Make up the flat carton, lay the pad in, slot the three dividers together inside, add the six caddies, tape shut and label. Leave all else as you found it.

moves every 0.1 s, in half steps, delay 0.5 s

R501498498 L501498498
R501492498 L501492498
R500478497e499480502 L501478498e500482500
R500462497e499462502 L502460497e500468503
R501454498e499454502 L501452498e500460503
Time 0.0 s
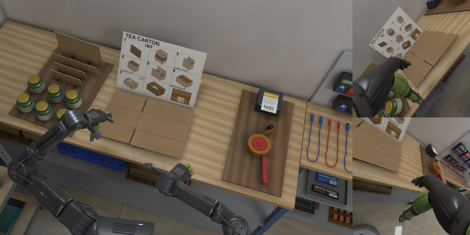C560 R520874392500600500561500579096t515488623i521606624m504606625r487607622l472604602e569831328 L440851437500600501439501421096t515512623i521394624m504394625r487393622l472396602e370845387

R501458498e499458502 L501458498e500464503
R501468498e499468502 L501466498e500474503
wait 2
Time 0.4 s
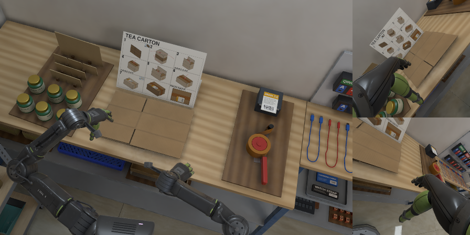C560 R520870392500600500561500579096t515488623i521606624m504606625r487607622l472604602e569829328 L440847437500600501439501421096t515512623i521394624m504394625r487393622l472396602e370843386

hold
hold
hold
B501500501
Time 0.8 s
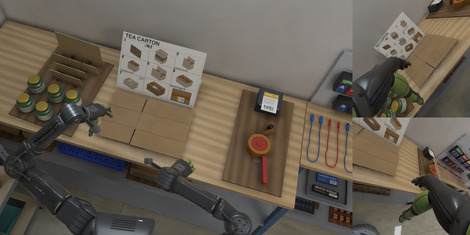C560 R520863392500600500561500579096t515488623i521606624m504606625r487607622l472604602e569820328 L440840437500600501439501421096t515512623i521394624m504394625r487393622l472396602e370834387

B507503509
B518509525
B530517543
B539522556
B545525563
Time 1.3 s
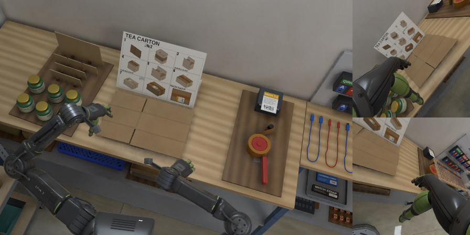C560 R520863392500600500561500579096t515488623i521606624m504606625r487607622l472604602e569820328 L440840437500600501439501421096t515512623i521394624m504394625r487393622l472396602e370834387

B547526565
R501496496 B544525562
B537521554
B528515540
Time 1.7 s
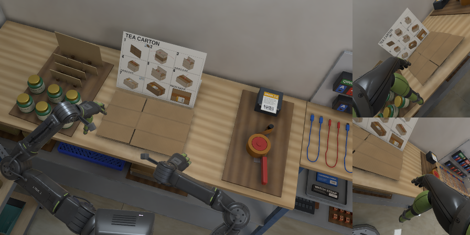C560 R517862398500600501557499582096t515488623i521606624m504606625r487607622l472604602e568820343 L434839439500600502443501418096t515512623i521394624m504394625r487393622l472396602e366834388

B516509523
hold
hold
hold
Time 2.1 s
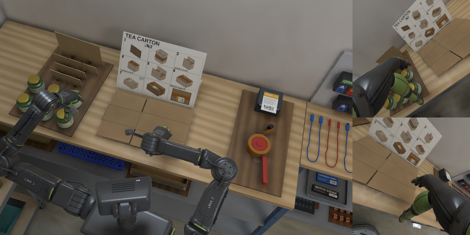C560 R499863429500600500541500591096t515488623i521606624m504606625r487607622l472604602e560820383 L410840454500600501460500409096t515512623i521394624m504394625r487393622l472396602e353834389

hold
hold
hold
hold
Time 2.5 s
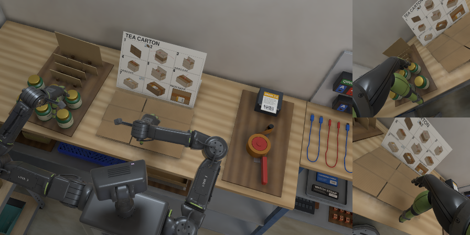C560 R487863443500600500531500595096t515488623i521606624m504606625r487607622l472604602e554820399 L396840459500600501469501405096t515512623i521394624m504394625r487393622l472396602e347834388

hold
L502496497
Lt514491502i501494498m500497500
Lt545465498i502482491m500486497r499494498l499499499
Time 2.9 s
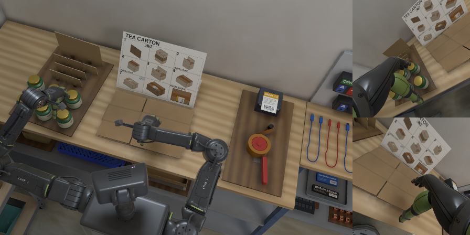C560 R487863442500600501531500595096t515488623i521606624m504606625r487607622l472604602e554820399 L396840458500600501469501405096t515512623i521394624m504394625r487393622l472396602e347834388

Lt560434481i504473484m500477494r498484493l497496498
Lt543413461i505469477m500465485r496469482l493489492
Lt504416453i504480483m500470483r496475485l489481483
Lt481444466i502490490r497479484l492487487
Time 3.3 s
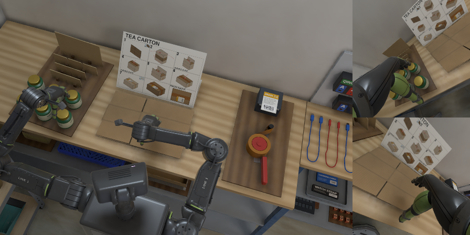C560 R487863442500600500531500595096t515488623i521606624m504606625r487607622l472604602e554820399 L396840458500600501469501405096t515512623i521394624m504394625r487393622l472396602e347834388

Lt478473485i500496495m501489489r498490490l495493492
Lt489492497i500496495l498497496
Lt494497499
Rt514509502i501506498m500502500 Lr500499499
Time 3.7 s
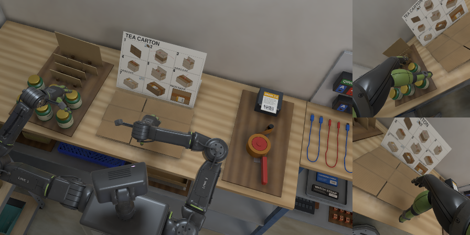C560 R487863443500600500531500595096t515488623i521606624m504606625r487607622l472604602e554820399 L396840458500600501469501405069t577454608i525369610m504370619r485377615l469393601e347834388

Rt545536498i502518491m500514497r499507498l499501499 Lt498499499
Rt560566481i504527484m500523494r498516493l497504498 Ll499496495
Rt543587461i505531477m500535485r496531482l493511492
Rt504584453i504520483m500530483r496525484l489519483
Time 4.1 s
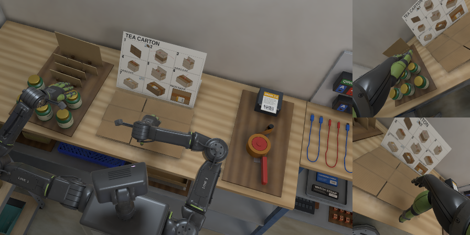C560 R487863442500600500531500595096t515488623i521606624m504606625r487607622l472604602e554820399 L396840458500600501469501405028t559398575i526361603m504348603r482356598l461381591e347834388

Rt481556467i502510490r497521484l491513487
Rt478527485i500504495m501511490r498510490l495507492
Rt487509497i500504495l498503496
Rt494503499m500504496
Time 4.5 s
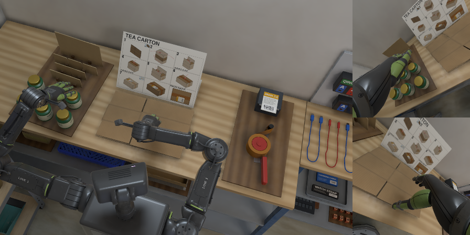C560 R487863442500600500531500595087t557518622i523621617m504619623r487613620l471604603e554820399 L396840458500600501469501405028t556396574i526361602m505347602r482355597l461381590e347834388

Rr500501499 L504498498498498499500
Rt500500499m500501499 L511500499495494491500i501496496
Rt499501500l499504495 L522502502489486481500
L533504506483478474500
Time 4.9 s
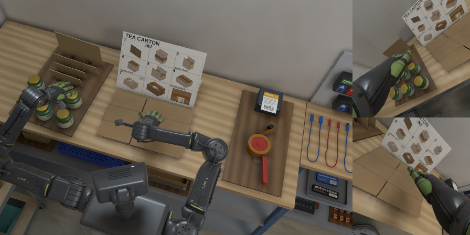C560 R487863442500600500531500595028t562601576i526638603m504649606r483643600l461619591e554820399 L396840458500600501469501405027t556396574i526361602m505347602r482355597l461379588e347834388

L545506507476472466500i500497496
L555506510469464458500e513466510
L562504518463456453500e516464515
L570502524457450451500e521460522
